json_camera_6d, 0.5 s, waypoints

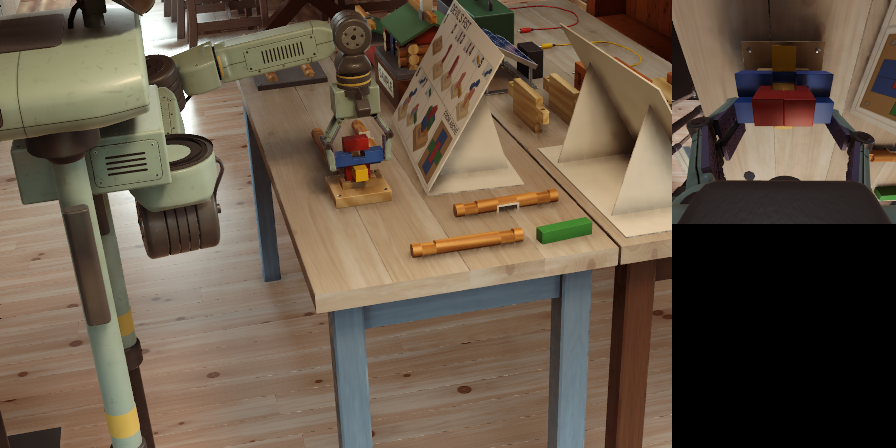R 43 -125 1965, 7 89 45, 98 -15 14, 95. Base. Camera 852, -7 -89 -45
{"arm": {"position": [0.043, -0.125, 1.965], "rotation": [-0.192, -0.429, 0.883, 0.979, -0.150, 0.140], "gripper": 0.095}, "base": [0.000, 0.000, 0.000]}

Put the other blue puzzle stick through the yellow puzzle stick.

{"arm": {"position": [0.044, -0.114, 1.970], "rotation": [-0.191, -0.429, 0.883, 0.979, -0.150, 0.139], "gripper": 0.087}, "base": [0.000, 0.000, 0.000]}
